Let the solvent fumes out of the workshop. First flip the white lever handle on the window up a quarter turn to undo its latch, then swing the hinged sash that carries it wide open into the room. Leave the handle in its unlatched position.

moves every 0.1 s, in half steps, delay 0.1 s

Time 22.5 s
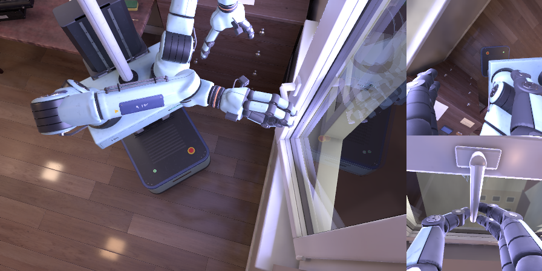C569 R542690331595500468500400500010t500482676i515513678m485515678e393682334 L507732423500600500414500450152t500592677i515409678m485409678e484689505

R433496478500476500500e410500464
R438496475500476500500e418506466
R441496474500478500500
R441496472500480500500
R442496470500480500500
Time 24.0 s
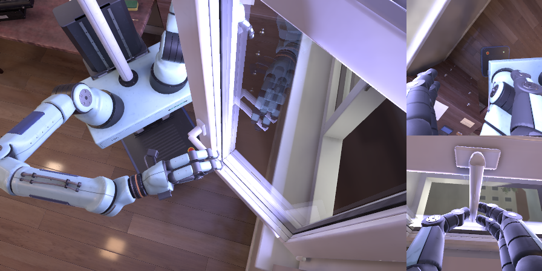C569 R495690301594500533500400501010t500481676i515512678m485514678e346703305 L507732423500600500414500450152t500592677i515409678m485409678e484689505

R454496430500472500500e536544466
R462496434502474501500e549540470
R470492440502478499500e558532478
R477492453501482498500e558526484
R483494462501484498500e557524486
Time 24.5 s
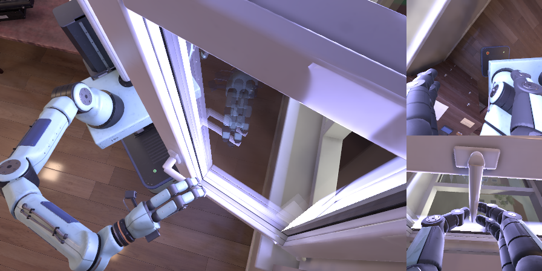C569 R484690282584501554500400500010t500480677i515512678m485513677e358715297 L507732423500600500414500450152t500592677i515409678m485409678e484689505

R488494474500488500500t500521491i500489494m500488495
R492494483500492500500
R496494493
hold
hold
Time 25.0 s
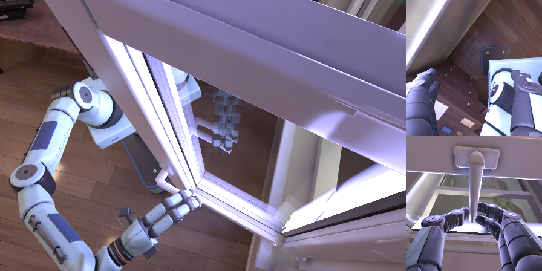C569 R482690278580501560501400501010t500480676i515512677m485513677e366717295 L507732423500600500414500450152t500592677i515409678m485409678e484689506

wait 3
R499492504
hold
hold
R497496503t500511496i500494498m500494498
Rt500501500i500501500m500500501
R496496501t500499500m500501500
Ri500501500
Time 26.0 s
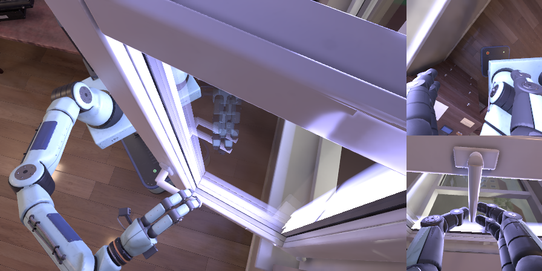C569 R482689278580500559500400500014t500476678i515512677m485513678e365717295 L507732423500600500414500450152t500592677i515409678m485409678e484688505

R498500501t500502499i500501500m500502500
R498502499500500500500t500502499i500502500m500502500
R495502497t500499499i500506500m500506500
R493500496t500494498i500512500m500511500
R486500490500502500500t500490498i500515500m500513500
R476502481500504500500t500488499i500515501m500514501
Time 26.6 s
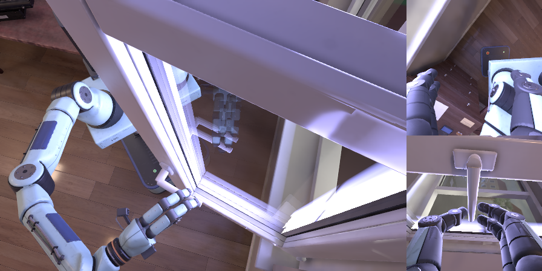C569 R481689278580500560500400500023t500474677i515518677m485519677e365717295 L507732423500600500414500450152t500592677i515409678m485409678e484689506

R460502471500508500500t500489501i500514501m500513501
R446500463500510500500t500490501i500513501m500513501e457500497
R437500457500510500500t500490501i500512500m500512500e455504498
R436500454500510500500t500491500i500510500m500510500e456504501
R441500458500510500500t500495500
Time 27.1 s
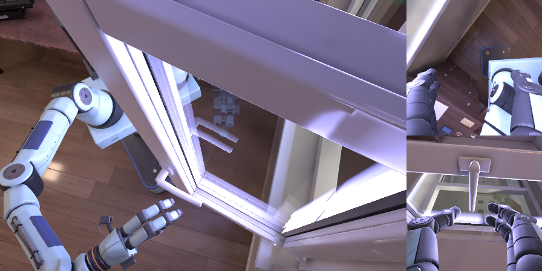C569 R470689269584500554500400500060t500457677i515539678m485539679e356717295 L507732423500600500414500450152t500592677i515409678m485409678e484689505

R450500464500508500500t500499500
R463500474
R477500484500502500500i500501500
R492500492500502500500
R497500497
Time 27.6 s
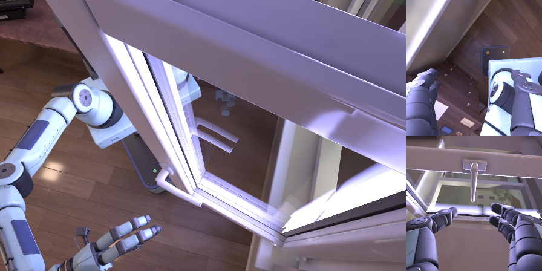C569 R459689261587500549500400500070t500453677i515545678m485545678e349717296 L507732423500600500414500450152t500592677i515409678m485409678e484689505

hold
R500500500
hold
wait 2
R501502498
hold
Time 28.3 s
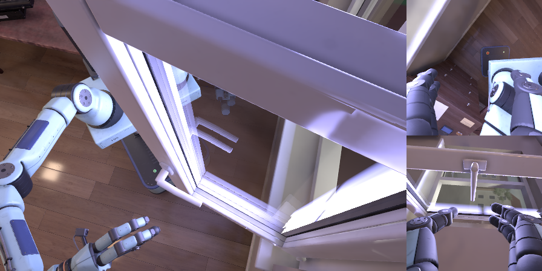C569 R458689260588500548500400500070t500453677i515545678m485545678e348717296 L507732423500600500414500450152t500592677i515409678m485409678e484689505

hold
hold
hold
hold
hold
